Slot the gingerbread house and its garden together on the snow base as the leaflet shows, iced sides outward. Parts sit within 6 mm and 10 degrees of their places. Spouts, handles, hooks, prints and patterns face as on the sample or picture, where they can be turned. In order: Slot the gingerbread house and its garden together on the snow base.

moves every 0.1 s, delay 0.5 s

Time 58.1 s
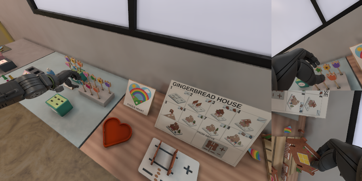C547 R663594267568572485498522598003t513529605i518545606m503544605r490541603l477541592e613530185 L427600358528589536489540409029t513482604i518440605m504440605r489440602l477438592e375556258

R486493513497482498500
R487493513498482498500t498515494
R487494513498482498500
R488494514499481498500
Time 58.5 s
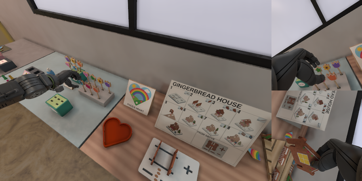C547 R657590271571570498476528593003t513529605i518545606m503544605r490541603l477541592e611524186 L427600358528589536489540409029t513482604i518440605m504440605r489440602l477438592e375556258

R487495514499481498500
R485495514499480499500
R483495515499480499500
R480496515499479499500
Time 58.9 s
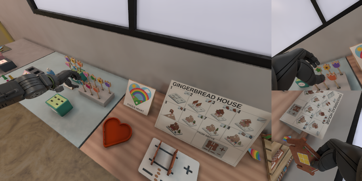C547 R652587277572568511457532584003t513529605i518545606m503544605r490541603l477541592e611521188 L427600358528589536489540409029t513482604i518440605m504440605r489440602l477438592e375556258

R479496515499479499500
R478497515500480500500
R477497516500480500500
R476497516500480500500
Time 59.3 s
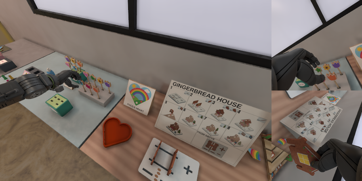C547 R648586282569567526440535572003t513529605i518545606m503544605r490541603l477541592e612524188 L427600358528589535489540409029t513482604i518440605m504440605r489440602l477438592e375556258

R474498516500479501500
R472499516500479501500
R469499516500479502500
R467500516500479502500
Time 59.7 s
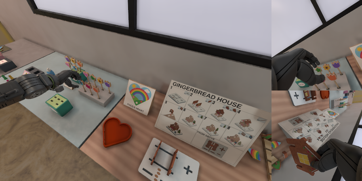C547 R640584288562567541424536555003t513529605i518545606m503544605r490541603l477541592e616530189 L427600358528589535489540409029t513482604i518440605m504440605r489440602l477438592e375556258

R465500516499479502500
R464501516499480502500
R462501516499480503500
R460501516499479503500
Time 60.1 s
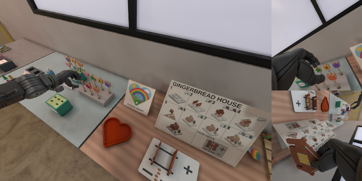C547 R631584295550567555413536535003t513529605i518545606m503544605r490541603l477541592e619536192 L427600358528589535489540409029t513482604i518440605m504440605r489440602l477438592e375556258

R457501515499479503500
R456502514499479503500
R454503512498479504500
R453504510498479504500
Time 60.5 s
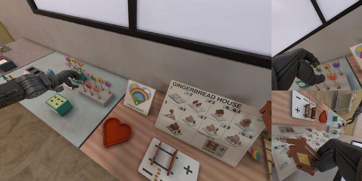C547 R619584301533569564407534512003t513529605i518545606m503544605r490541603l477541592e623540199 L427600358528589535489540409029t513482604i518440605m504440605r489440602l477438592e375556258

R453504508498480504500
R453505506498481503500
R454505505497481503500
R454506504497481503500
